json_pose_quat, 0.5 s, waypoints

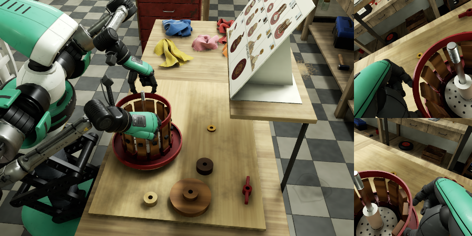R 487 -189 199, -11 49 -87, 97 23 0, 26, tips 9 19 124, 14 76 125, 6 43 72, -10 41 64, -21 39 58. L 446 -9 198, 1 -9 -100, -97 -23 1, 27, tips 9 -18 124, 15 -76 125, 6 -43 72, -10 -41 65, -21 -39 58. Base. Camera 658 -841 826, -9 75 -66, 99 11 -1
{"right": {"position": [0.487, -0.189, 0.199], "rotation": [0.203, -0.601, -0.756, -0.162], "gripper": 0.026, "thumb": [0.009, 0.019, 0.124], "index": [0.014, 0.076, 0.125], "middle": [0.006, 0.043, 0.072], "ring": [-0.010, 0.041, 0.064], "little": [-0.021, 0.039, 0.058]}, "left": {"position": [0.446, -0.009, 0.198], "rotation": [0.032, 0.783, -0.621, 0.034], "gripper": 0.027, "thumb": [0.009, -0.018, 0.124], "index": [0.015, -0.076, 0.125], "middle": [0.006, -0.043, 0.072], "ring": [-0.010, -0.041, 0.065], "little": [-0.021, -0.039, 0.058]}, "base": [0.000, 0.000, 0.000]}

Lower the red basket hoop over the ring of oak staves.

{"right": {"position": [0.489, -0.185, 0.191], "rotation": [0.200, -0.600, -0.757, -0.164], "thumb": [0.015, 0.019, 0.124], "index": [0.015, 0.075, 0.125], "middle": [0.006, 0.044, 0.072]}, "left": {"position": [0.451, -0.009, 0.190], "rotation": [0.026, 0.782, -0.621, 0.041], "gripper": 0.025, "thumb": [0.016, -0.019, 0.124], "index": [0.016, -0.075, 0.125], "little": [-0.021, -0.039, 0.057]}}
